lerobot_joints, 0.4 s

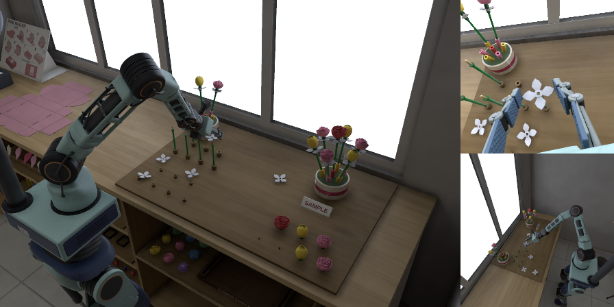R joints 57 43 47 121 10 -10 -54, 607 -84 194, 68 16 -72, 24 -97 1, 62. Torso joints 431. Base. Camera -507 -971 1152, 65 47 -60, 56 -83 -3
{"j1.pos": 57.1, "j2.pos": 42.8, "j3.pos": 46.7, "j4.pos": 121.3, "j5.pos": 10.2, "j6.pos": -10.0, "j7.pos": -53.7, "grip.pos": 45, "t1.pos": 430.7, "forward.pos": 0.0, "left.pos": 0.0, "turn_left.pos": 0.0}

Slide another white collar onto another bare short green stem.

{"j1.pos": 57.0, "j2.pos": 43.1, "j3.pos": 46.6, "j4.pos": 121.3, "j5.pos": 10.2, "j6.pos": -10.3, "j7.pos": -53.9, "grip.pos": 43, "t1.pos": 431.5, "forward.pos": -0.2, "left.pos": -0.2, "turn_left.pos": 0.0}
